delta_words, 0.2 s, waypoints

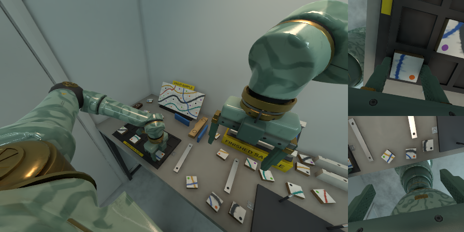R 148 238 163, 0 100 0, 81 0 -58, 110. L -78 519 332, 0 100 -1, 58 1 81, 50. Base. Head 36 39. Camera 546, 0 63 78, 100 0 0

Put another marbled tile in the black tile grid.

R right 1 up 1 close 40 L up 2 near 1 tipaway 0 open 10 B500500500
